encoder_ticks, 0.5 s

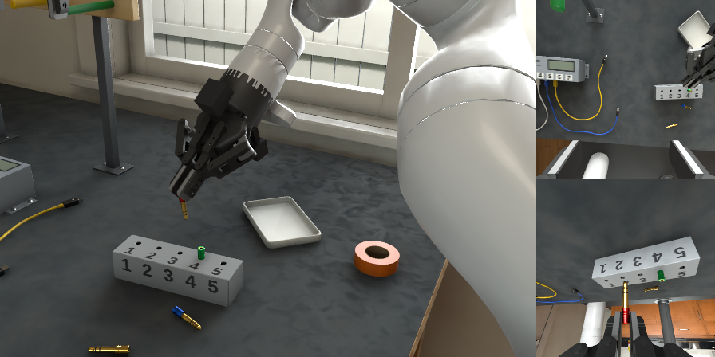R joints 14 67 -38 41 -5 105 122, 464 29 124, -69 25 -68, -32 -95 -2, 8. L joints -34 25 -83 81 25 95 134, 412 205 330, 0 0 -100, 0 -100 0, 85. Camera -90 -291 423, 85 32 -42, 37 -93 4
2208,2816,1620,2516,1991,3238,3436,8,1665,2335,1106,2971,2334,3128,3571,85

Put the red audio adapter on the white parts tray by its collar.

2218,2698,1670,2615,2116,3100,3480,0,1665,2335,1106,2971,2334,3127,3571,85
